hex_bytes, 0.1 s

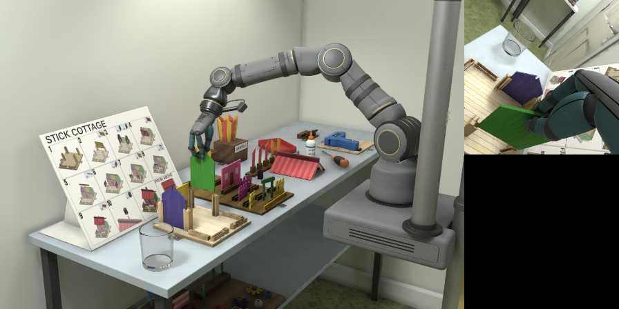R -79 481 1518, 2 100 -3, -66 -1 -75, 1, tips 13 32 105, 18 43 106, 3 47 105. Base. Camera 653, 0 30 95, 100 0 0

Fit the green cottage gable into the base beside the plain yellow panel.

7FC7FE809800800800FFF800800800800800800800800800800800800
